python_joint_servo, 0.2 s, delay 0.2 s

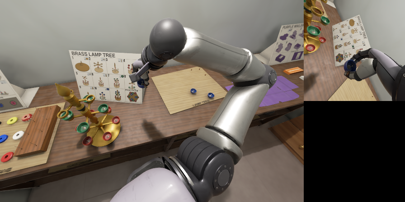R joints 135 70 88 131 -82 -90 55, 377 -154 289, 0 0 -100, 99 10 0, 33, tips 13 16 104, 20 61 105, 5 62 105, -8 36 46. Torso joints 694. Base. Head -31 54. Camera 113 -40 557, 51 -30 -81, -51 -86 0
arm.servo_j([2.355, 1.228, 1.540, 2.278, -1.437, -1.569, 0.966])
arm.gripper.move(0.033)
arm.move_thumb(0.013, 0.016, 0.104)
arm.move_index(0.020, 0.061, 0.105)
arm.move_middle(0.005, 0.062, 0.105)
arm.move_ring(-0.008, 0.036, 0.046)
torso.move(0.694)
base.move(0.000, 0.000, 0.000)
head.move(-0.538, 0.941)

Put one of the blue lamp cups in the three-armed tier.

arm.servo_j([2.370, 0.776, 1.571, 2.054, -1.404, -1.556, 1.197])
arm.gripper.move(0.018)
arm.move_thumb(0.013, 0.027, 0.102)
arm.move_index(0.020, 0.055, 0.104)
arm.move_middle(0.005, 0.056, 0.103)
arm.move_ring(-0.008, 0.035, 0.047)
